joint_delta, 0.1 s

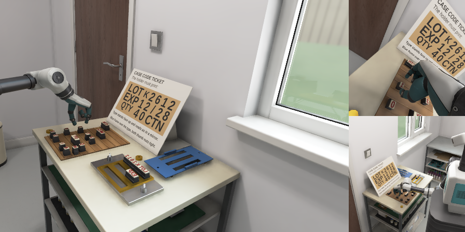R joints 6 9 87 -5 -59 23, 482 -322 58, 0 0 -100, 94 -34 0, 20, tips 15 22 124, 16 72 126, 6 43 74, -10 40 66, -21 39 59. Torso joints 461. Base. Camera -184 -1095 458, 85 42 -33, 48 -87 11

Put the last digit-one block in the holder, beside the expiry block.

R500499490499510501490t500512500i500487500m500500500r500500499l500500500 B500500500
